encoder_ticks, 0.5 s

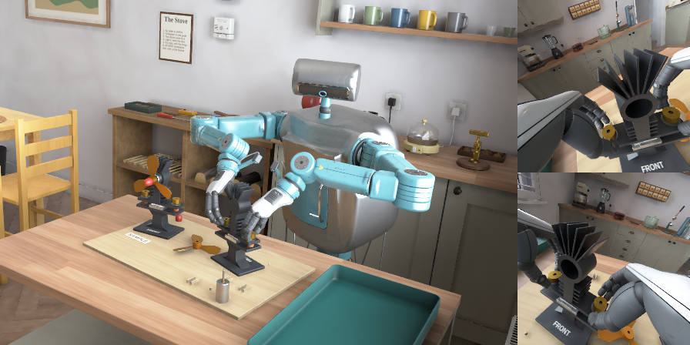R joints 102 13 -87 99 55 -63 91, 536 109 127, -8 42 -91, 98 19 0, 33, tips 15 23 125, 21 71 126, 4 70 125. L joints 107 65 -92 130 55 -71 97, 526 224 128, 12 -32 -94, -94 -34 0, 32, tips 15 -23 125, 21 -71 126, 4 -71 125. Torso joints 197. Base. Camera 1312 1338 707, -55 -78 -29, -83 56 7
3203,2196,1055,3171,2679,1330,3080,33,15,23,125,21,71,126,4,70,125,3266,2793,1005,3524,2674,1244,3155,32,15,-23,125,21,-71,126,4,-71,125,197,0,0,2048

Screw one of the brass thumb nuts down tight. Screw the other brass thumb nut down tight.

3203,2196,1055,3171,2677,1330,3080,22,15,29,125,21,64,126,4,69,126,3265,2794,1004,3525,2672,1245,3156,18,15,-31,125,21,-62,126,4,-65,125,197,0,0,2048
